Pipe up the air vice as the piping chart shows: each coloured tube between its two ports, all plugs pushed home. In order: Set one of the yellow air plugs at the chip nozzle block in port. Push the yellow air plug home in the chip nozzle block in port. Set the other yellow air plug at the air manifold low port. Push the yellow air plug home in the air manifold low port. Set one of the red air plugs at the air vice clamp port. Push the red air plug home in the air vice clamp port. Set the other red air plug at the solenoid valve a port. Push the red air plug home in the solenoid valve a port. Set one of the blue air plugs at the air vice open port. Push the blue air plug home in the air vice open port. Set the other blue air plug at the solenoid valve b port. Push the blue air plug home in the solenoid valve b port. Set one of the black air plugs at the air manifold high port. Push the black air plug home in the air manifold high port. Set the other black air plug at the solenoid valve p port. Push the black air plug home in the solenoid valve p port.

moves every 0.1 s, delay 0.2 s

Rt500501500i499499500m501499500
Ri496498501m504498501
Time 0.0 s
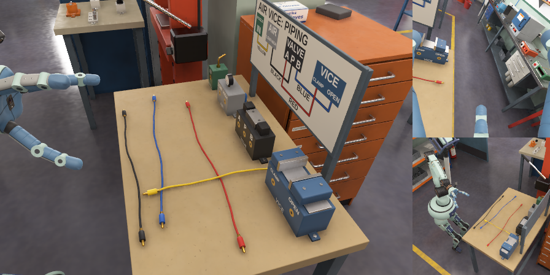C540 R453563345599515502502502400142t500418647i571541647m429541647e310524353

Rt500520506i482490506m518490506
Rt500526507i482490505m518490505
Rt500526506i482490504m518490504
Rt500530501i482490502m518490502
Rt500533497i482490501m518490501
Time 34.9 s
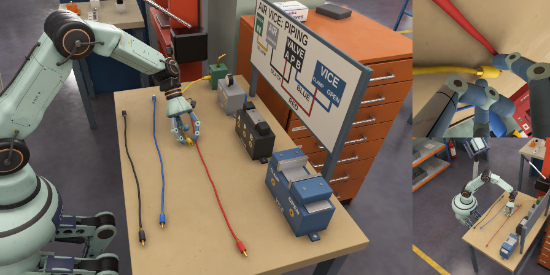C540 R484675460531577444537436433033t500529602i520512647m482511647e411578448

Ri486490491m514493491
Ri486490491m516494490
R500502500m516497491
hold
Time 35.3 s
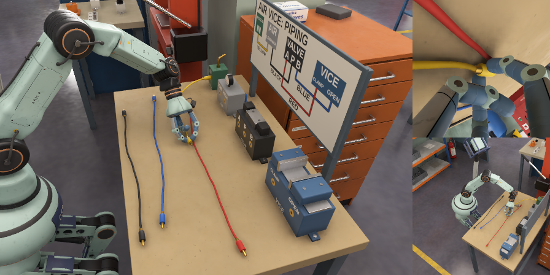C540 R484675460531577444537436433021t500529602i514507644m489502643e411578448

Rt500499499i487493493m515499492
Rt500499498
hold
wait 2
R500490503500497500500
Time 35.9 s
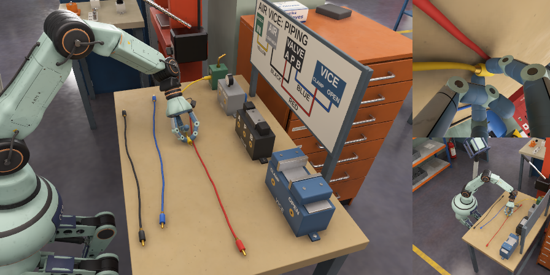C540 R484675460531577444537436433020t500528600i514507644m489502642e411578448

R500479508500493500500
R500472518501486501500
R501471529501478501500
R502475535501474501500
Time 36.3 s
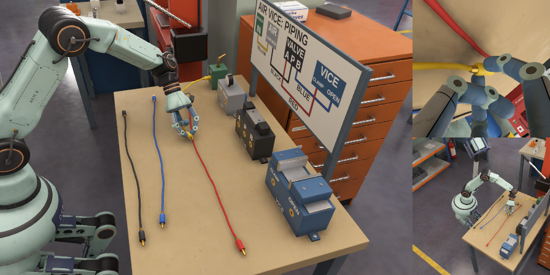C540 R485669462535577446542436436019t500528600i514503644m489501642e409575447

R504481537501473501500
R506486537501472501500
R506489537501472501500
R508492537501472501500
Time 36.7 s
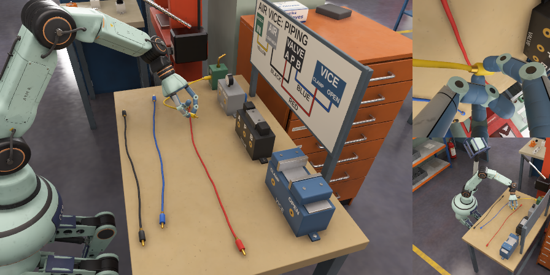C540 R486659478552578465565437456019t500528600i514503643m489501642e402570445

R510494537501472501500
R513496537501472501500
R516497537501473501500
R520499534501474501500
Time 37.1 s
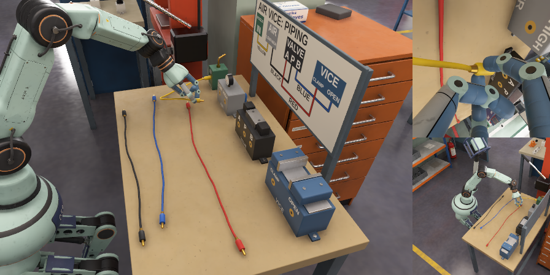C540 R490656494560579486577438483019t500528600i514503643m489501642e400568444

R523502530501477501500
R522503521501483501500
R520504513501487501500
R512502505501493500500
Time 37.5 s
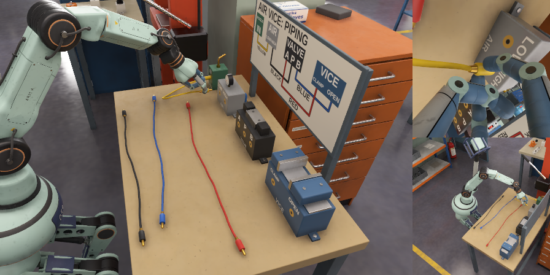C540 R499655511559580511578440516019t500527600i514503643m489501642e404572446

R504501501
hold
hold
hold
